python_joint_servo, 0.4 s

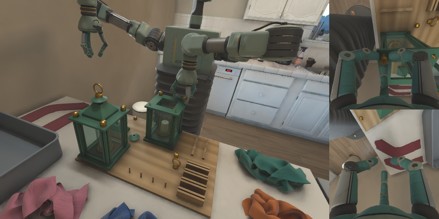R joints 144 66 -123 115 -107 122 -121, 370 -372 360, 0 0 -100, 55 -83 0, 34, tips 0 -25 146, 22 13 146, -22 13 146. L joints 104 22 -98 136 -111 95 112, 308 59 209, 0 0 -100, 88 47 0, 25, tips 0 20 133, 18 -10 132, -17 -10 133. Torso joints 392. Base. Camera 963 186 530, -83 -27 -50, -36 93 9
right.servo_j([2.521, 1.160, -2.138, 2.008, -1.862, 2.132, -2.114])
right.gripper.move(0.034)
right.move_thumb(0.000, -0.025, 0.146)
right.move_index(0.022, 0.013, 0.146)
right.move_middle(-0.022, 0.013, 0.146)
left.servo_j([1.812, 0.378, -1.710, 2.369, -1.944, 1.652, 1.952])
left.gripper.move(0.025)
left.move_thumb(0.000, 0.020, 0.133)
left.move_index(0.018, -0.010, 0.132)
left.move_middle(-0.017, -0.010, 0.133)
torso.move(0.392)
base.move(0.000, 0.000, 0.000)

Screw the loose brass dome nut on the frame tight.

right.servo_j([2.521, 1.160, -2.138, 2.008, -1.862, 2.133, -2.115])
right.gripper.move(0.035)
left.servo_j([1.729, 0.384, -1.618, 2.371, -2.017, 1.783, 2.812])
left.gripper.move(0.015)
left.move_thumb(0.000, 0.015, 0.133)
left.move_index(0.014, -0.008, 0.132)
left.move_middle(-0.013, -0.008, 0.133)
